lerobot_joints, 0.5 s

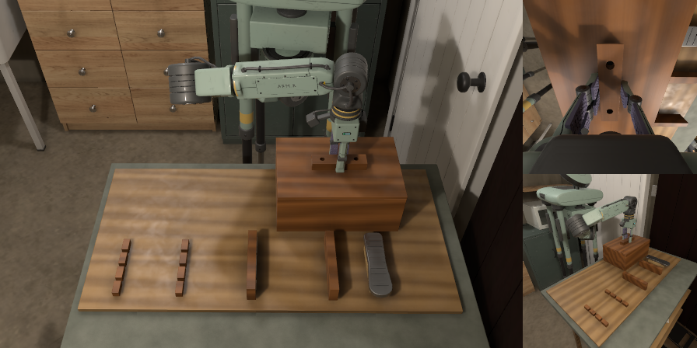R joints 42 114 -60 123 127 -99 -8, 507 161 160, 0 0 -100, 99 15 0, 32. Torso joints 566. Base. Camera 1466 131 1097, -68 -11 -72, -15 99 -1
{"j1.pos": 41.8, "j2.pos": 114.2, "j3.pos": -59.9, "j4.pos": 123.3, "j5.pos": 126.9, "j6.pos": -99.0, "j7.pos": -7.8, "grip.pos": 26, "t1.pos": 566.0, "forward.pos": 0.0, "left.pos": 0.0, "turn_left.pos": 0.0}

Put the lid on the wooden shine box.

{"j1.pos": 41.8, "j2.pos": 114.1, "j3.pos": -60.0, "j4.pos": 123.5, "j5.pos": 126.7, "j6.pos": -98.9, "j7.pos": -7.7, "grip.pos": 36, "t1.pos": 565.9, "forward.pos": 0.0, "left.pos": 0.0, "turn_left.pos": 0.0}
